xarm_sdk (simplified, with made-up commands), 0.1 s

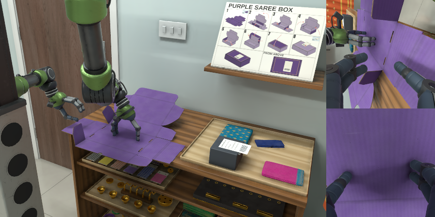R 485 -61 18, 1 1 -100, -5 100 1, 100, tips 0 -59 145, 12 58 146, -12 58 147. L 443 182 86, 18 -85 -50, -11 49 -87, 45, tips 0 32 146, 12 -30 147, -12 -30 147. Base. Camera -563 -772 715, 82 41 -41, 46 -89 3
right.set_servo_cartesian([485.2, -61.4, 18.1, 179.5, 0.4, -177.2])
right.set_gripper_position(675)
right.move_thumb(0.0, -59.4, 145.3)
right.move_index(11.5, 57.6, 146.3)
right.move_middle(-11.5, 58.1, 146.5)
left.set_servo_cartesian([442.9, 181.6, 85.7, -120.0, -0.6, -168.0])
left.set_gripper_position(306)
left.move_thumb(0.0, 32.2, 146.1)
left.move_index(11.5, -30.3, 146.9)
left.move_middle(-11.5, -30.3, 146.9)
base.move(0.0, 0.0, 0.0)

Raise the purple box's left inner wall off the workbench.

right.set_servo_cartesian([484.3, -61.9, 7.7, 180.0, 0.3, -177.3])
right.set_gripper_position(575)
right.move_thumb(0.0, -53.6, 146.4)
right.move_index(11.5, 52.7, 147.5)
right.move_middle(-11.5, 59.6, 147.6)
left.set_servo_cartesian([380.2, 197.1, 57.1, -121.7, -2.7, -168.9])
left.set_gripper_position(307)
left.move_thumb(0.0, 32.0, 146.1)
left.move_index(11.5, -30.6, 147.0)
left.move_middle(-11.5, -30.6, 147.0)
base.move(0.0, -0.1, 0.0)
